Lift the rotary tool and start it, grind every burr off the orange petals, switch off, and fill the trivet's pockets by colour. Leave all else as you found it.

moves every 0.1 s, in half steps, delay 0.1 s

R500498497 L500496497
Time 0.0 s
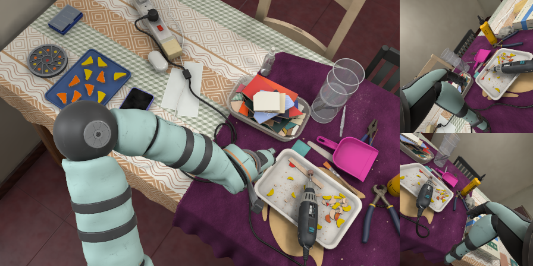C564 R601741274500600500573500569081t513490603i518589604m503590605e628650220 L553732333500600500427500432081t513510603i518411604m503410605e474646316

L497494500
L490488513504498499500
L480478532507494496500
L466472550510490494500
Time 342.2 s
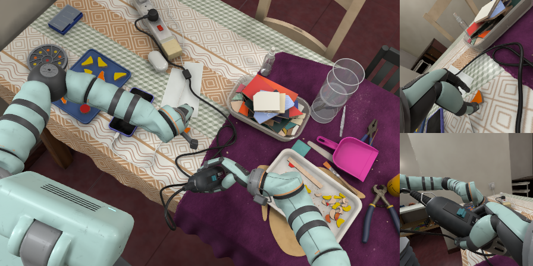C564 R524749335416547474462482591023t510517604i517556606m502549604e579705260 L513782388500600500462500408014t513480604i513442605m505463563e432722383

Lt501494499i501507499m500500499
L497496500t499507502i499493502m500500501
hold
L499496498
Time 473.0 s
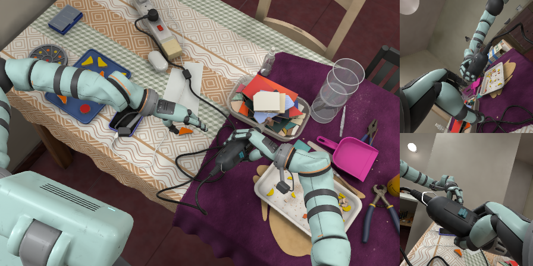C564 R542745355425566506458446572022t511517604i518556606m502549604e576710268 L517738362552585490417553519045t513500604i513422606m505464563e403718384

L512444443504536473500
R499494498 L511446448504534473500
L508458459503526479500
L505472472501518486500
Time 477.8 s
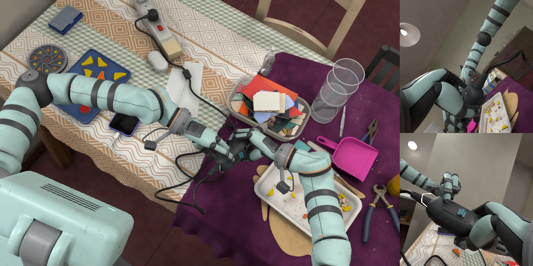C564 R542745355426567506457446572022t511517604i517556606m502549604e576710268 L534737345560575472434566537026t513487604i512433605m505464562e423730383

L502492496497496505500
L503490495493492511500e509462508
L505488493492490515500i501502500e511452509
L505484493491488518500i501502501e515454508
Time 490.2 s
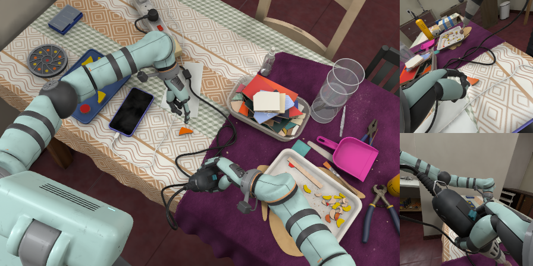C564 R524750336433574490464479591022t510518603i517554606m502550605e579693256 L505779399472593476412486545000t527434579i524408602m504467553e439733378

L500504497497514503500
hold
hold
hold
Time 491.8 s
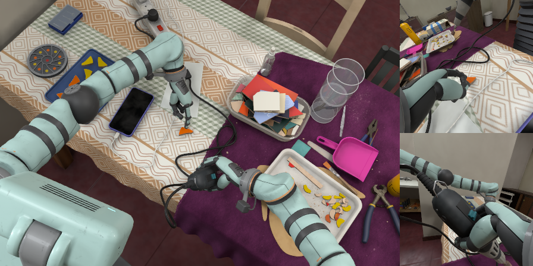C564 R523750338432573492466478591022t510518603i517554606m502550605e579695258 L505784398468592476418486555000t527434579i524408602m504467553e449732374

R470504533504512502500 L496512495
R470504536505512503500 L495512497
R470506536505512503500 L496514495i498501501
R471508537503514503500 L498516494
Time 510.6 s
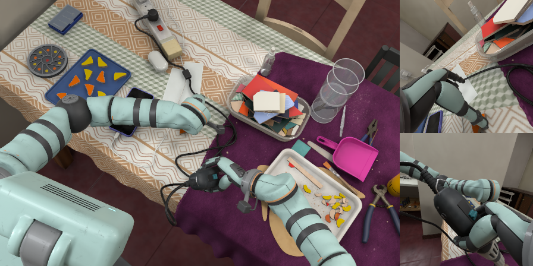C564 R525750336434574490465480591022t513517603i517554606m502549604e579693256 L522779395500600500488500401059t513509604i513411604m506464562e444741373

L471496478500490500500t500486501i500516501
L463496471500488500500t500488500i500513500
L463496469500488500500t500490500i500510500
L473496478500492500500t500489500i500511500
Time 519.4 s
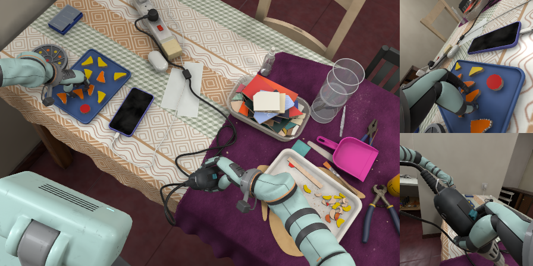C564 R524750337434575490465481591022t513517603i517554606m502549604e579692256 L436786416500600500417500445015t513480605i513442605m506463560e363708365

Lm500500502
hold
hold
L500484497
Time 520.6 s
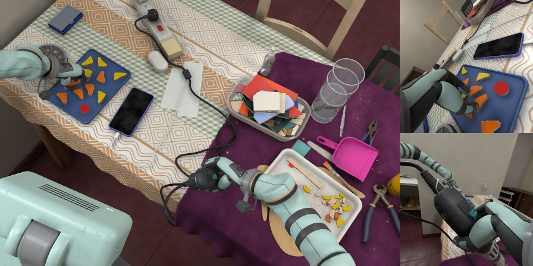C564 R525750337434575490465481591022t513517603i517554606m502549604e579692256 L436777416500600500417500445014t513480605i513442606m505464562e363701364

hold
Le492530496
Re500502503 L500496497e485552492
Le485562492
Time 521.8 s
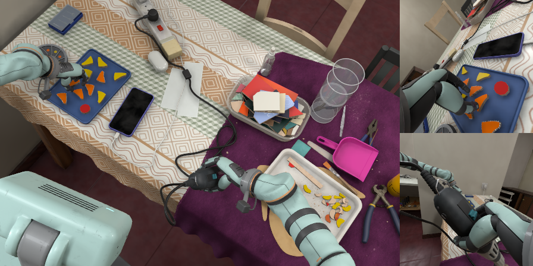C564 R524750337434575490465481591022t513517603i517554606m502549604e579692256 L436777416500600500417500445014t513480605i513442606m505464562e359721360

L507496505500502500500t500501500i500499500
L520496517500504500500
L540498537500508500500i500499500
L558500556500512500500
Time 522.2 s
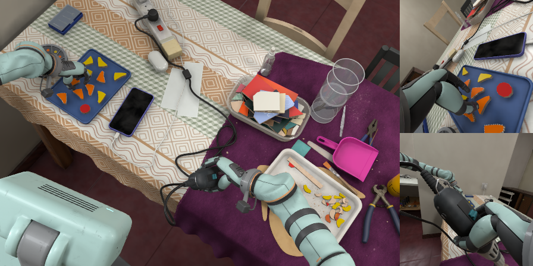C564 R524750336434575491465481591022t513517603i517554606m502549604e579692256 L439778419499600500415500447015t513480605i513442606m505464562e364725364

L558498553500512497500
L542496538502510499500
L523494517
hold
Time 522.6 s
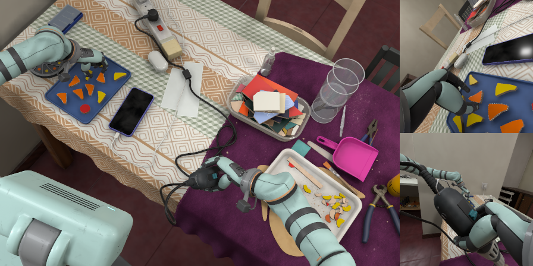C564 R525750337434575490465481591022t513517603i517554606m502549604e579692256 L449778429500600499412500453015t513480605i513441606m505464563e374731370

hold
hold
hold
hold
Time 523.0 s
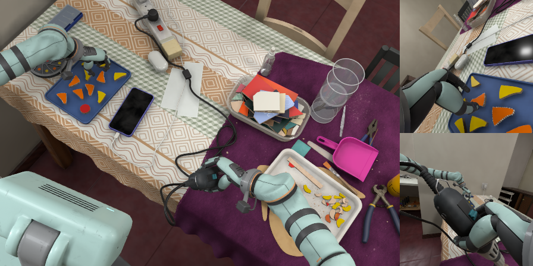C564 R524750336434575491465481591022t513517603i517554606m502549604e579692256 L450778430500600500411500454015t513480605i513441606m505464563e375731370

L497508497
L497522497
L497528497500502500500
L497528497
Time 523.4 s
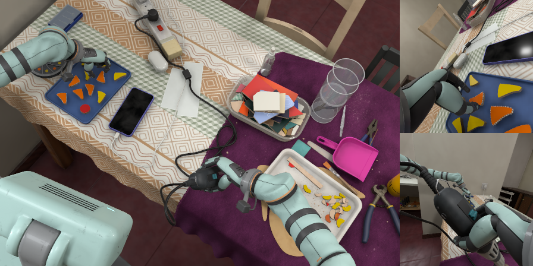C564 R525750337434575490465481591022t513517603i517554606m502549604e579692256 L450782430500600500411500454015t513480605i513441606m505464563e376734370

L499520496
L499510496
hold
L500498497
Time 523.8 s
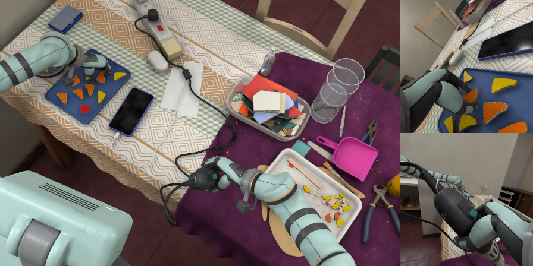C564 R525750337434575490465481591022t513517603i517554606m502549604e579692256 L450786430500600500411500454015t513480605i513441606m505464563e376736369

hold
hold
Lt500495500i500503500
Lt500493500i500505500
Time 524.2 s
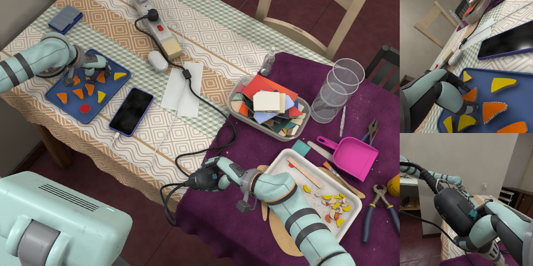C564 R524750337434575490465481591022t513517603i517554606m502549604e579692256 L450786430500600500411500454016t513481605i513441605m505464563e376736369

Li500506500
Lt500493500i500506500
Lt500495499i500504499
Lt501493498i501506498m500500498
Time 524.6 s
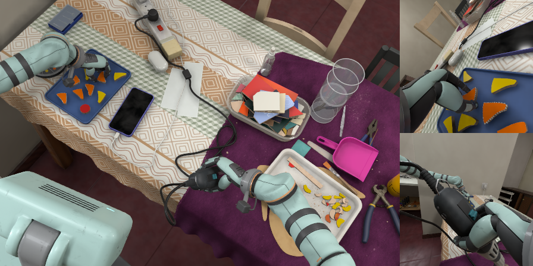C564 R525750337434575490465481591022t513517603i517554606m502549604e579692256 L450786430500600500411500454010t512477605i513444606m505464563e376736369

Lm500500497
hold
Lt500494498m500500497
hold
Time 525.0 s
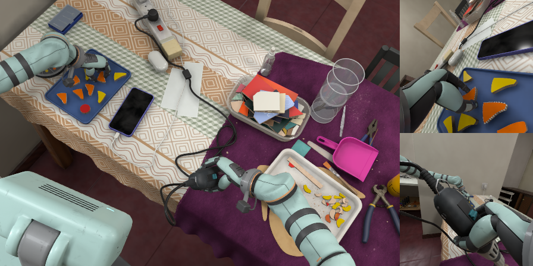C564 R524750337434575490465481591022t513517603i517554606m502549604e579692256 L450786430500600500411500454009t513476605i513445606m505463560e376736369

hold
Lm500500498
hold
hold
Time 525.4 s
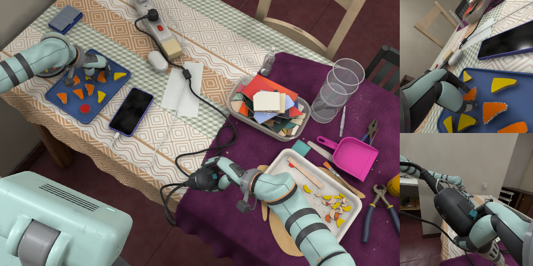C564 R525750337434575490465481591022t513517603i517554606m502549604e579692256 L450786430500600500411500454009t513476605i513445605m505463558e376736369

L500486497
L500474497
L500462497
L497458497
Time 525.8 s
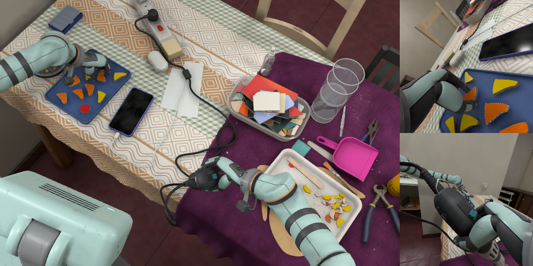C564 R525750337434575490465481591022t513517603i517554606m502549604e579692256 L450784430500600500411500454009t513476605i513445605m505463557e376735370

L497470497
hold
hold
hold
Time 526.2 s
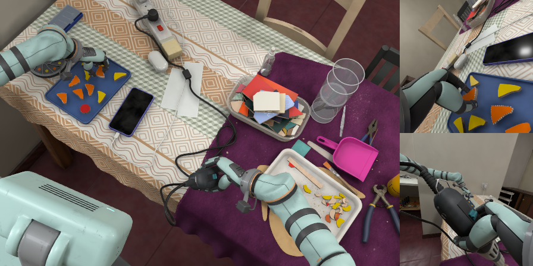C564 R525750337434575490465481591022t513517603i517554606m502549604e579692256 L450779430500600500411500454009t513476605i513445605m505463557e375732370

L518496484500510500500
L539496469500522500500
L566496452500536500500
L589498438500548500500
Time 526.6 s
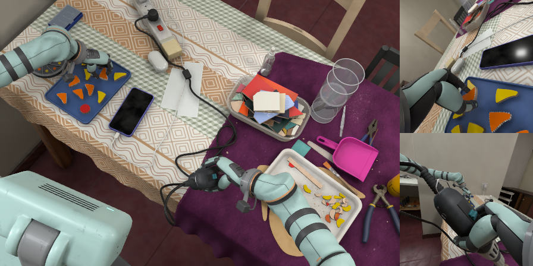C564 R524750337434575490465481591022t513517603i517554606m502549604e579692256 L456779425500600500406500465009t513476605i513445605m505463557e379734372

L598498433500554500500
L598496430500556500500
L600496429499556498500
L598496430499556498500
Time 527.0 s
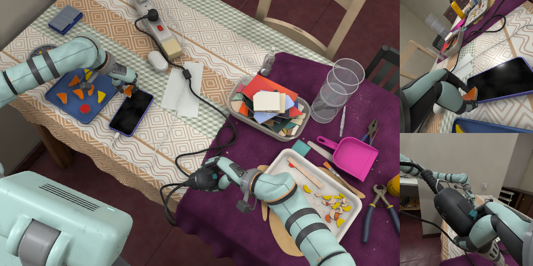C564 R525750337434575490465481591022t513517603i517554606m502549604e579692256 L477779411500600500400500505009t513476605i513445605m505463557e395739376

L598496430502556499500
L598496430502554499500
L596496431500554500500
L592500432500552500500
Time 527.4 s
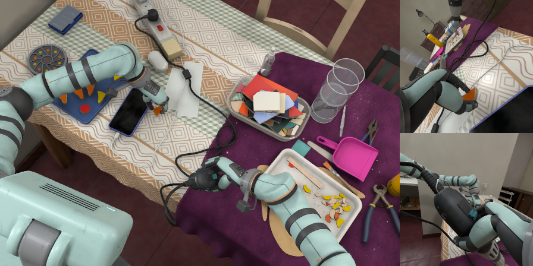C564 R525750337434575490465481591022t513517603i517554606m502549604e579692256 L496779398500600500409500541009t513476605i513445605m505463557e411742378

L573510446499540498500
L547518463499526498500
L521524482502514499500
L505526493
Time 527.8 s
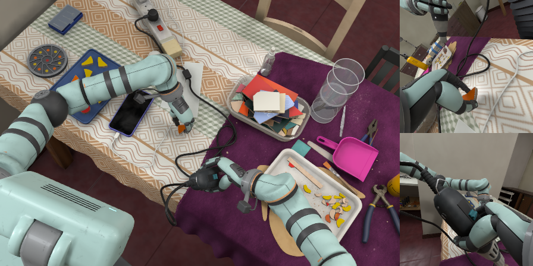C564 R525750336434575490465480591022t513517603i517554606m502549604e579692256 L513783386500600500427500568009t513476605i513445605m505463557e431743376

L497518497
L497508500
hold
hold
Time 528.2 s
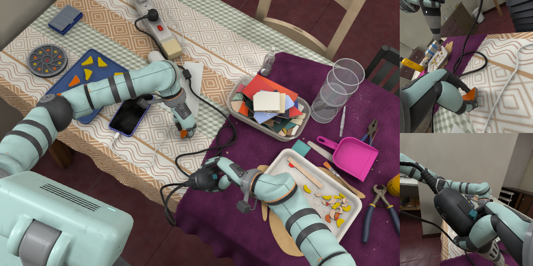C564 R525750336434575491465480591022t513517603i517554606m502549604e579692256 L513787386500600500428500569009t513476605i513445605m505463557e432745375

hold
hold
hold
L496496498
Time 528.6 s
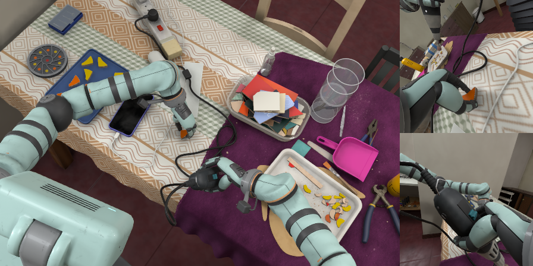C564 R525750336434575491465480591022t513517603i517554606m502549604e579692256 L513787386500600500428500569009t513476605i513445605m505463557e431745375

L494496500
hold
hold
hold
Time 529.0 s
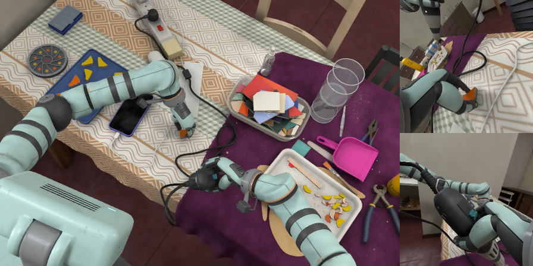C564 R525750336434575491465480591022t513517603i517554606m502549604e579692256 L513787386500600500428500569009t513476605i513445605m505463557e431745375

Lt500497499i500503499
Lt500501500i500501500
Li500499500
Lt500501500i500498500
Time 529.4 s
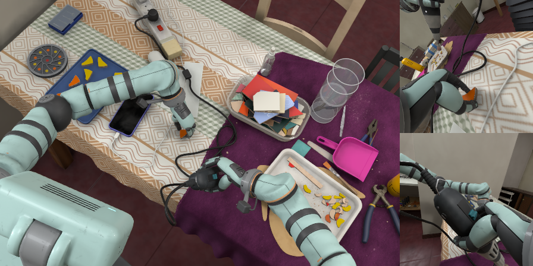C564 R525750336434575491465480591022t513517603i517554606m502549604e579692256 L513787386500600500428500569010t513477604i513444605m505463557e431745375

Lt500502500i500497500
Lt500503500i500497500
Lt500503500m500500501
Lm500500503
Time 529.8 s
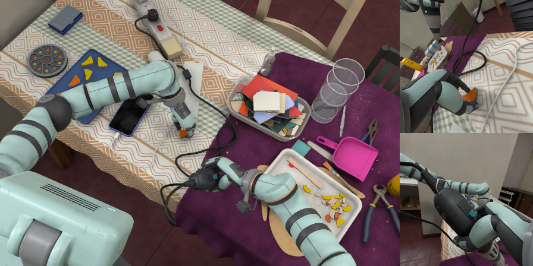C564 R525750336434575491465480591022t513517603i517554606m502549604e579692256 L513787386500600500428500569014t512479605i513441606m505463557e431745375

Lm500500504
Lm500500504
Lm500500502
Lm500500502
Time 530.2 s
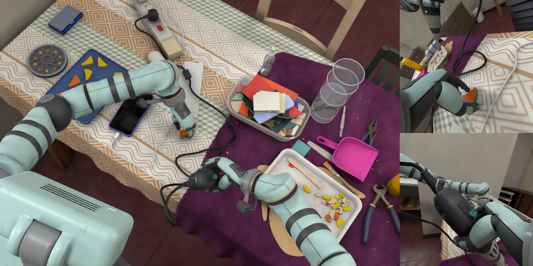C564 R525750336434575491465480591022t513517603i517554606m502549604e579692256 L513787386500600500428500569016t512481605i513440606m505464561e431745375

hold
hold
L499486498
L499478498
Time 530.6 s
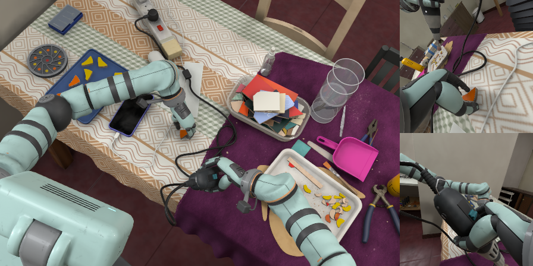C564 R525750336434575491465480591022t513517603i517554606m502549604e579692256 L513787386500600500428500569016t512481605i513440606m505464562e431745375

L497474497
L499474496
L499482498
hold
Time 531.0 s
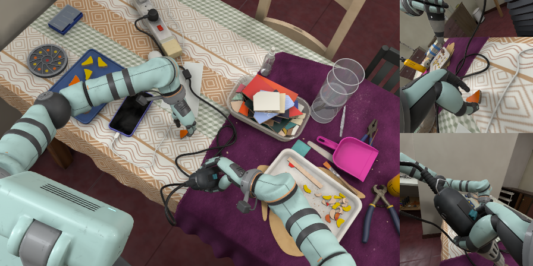C564 R525750336434575491465480591022t513517603i517554606m502549604e579692256 L513783386500600500428500569016t512481605i513440606m505464562e431743376

hold
hold
Lt504499500i500498500m500500501
Lt524488498i500482499m499500512
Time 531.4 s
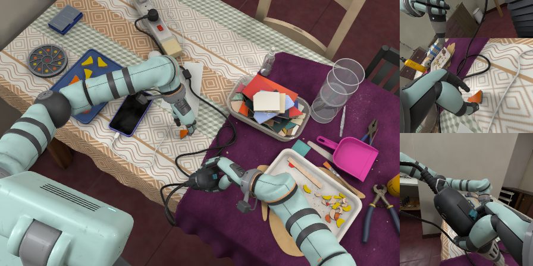C564 R525750336434575491465481591022t513517603i517554606m502549604e579692256 L513782386500600500428500569016t512481605i513440606m505464562e431742376

Lt540471488i501460492m498475538
Lt539455474i507449481m497431537
Lt518448464i508463481m499415512
Lt496457467i507481486m500435488
